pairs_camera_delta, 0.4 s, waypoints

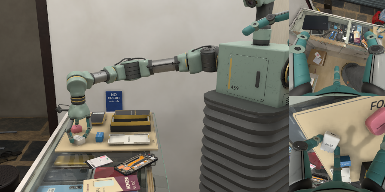R -272 171 1238, 1 96 29, 63 -23 74, 98, tips 0 -47 148, 98 56 127, -9 6 148. L 277 -96 598, -74 67 4, -53 -62 58, 142, tips 0 82 147, 71 -41 147, -71 -41 147. Base. Camera 552, 0 -96 -29

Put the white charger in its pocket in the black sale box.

R: position x=+11 y=-32 z=-4 rotation rx=-0.4 ry=+12.0 rz=+3.2 grip=-15 thumb thumb_x=+0 thumb_y=+5 thumb_z=+0 index index_x=+0 index_y=+1 index_z=+0 middle middle_x=+1 middle_y=-5 middle_z=-2 | L: position x=+0 y=+0 z=+0 | base forward=+0 left=+0 turn_left=+0.0
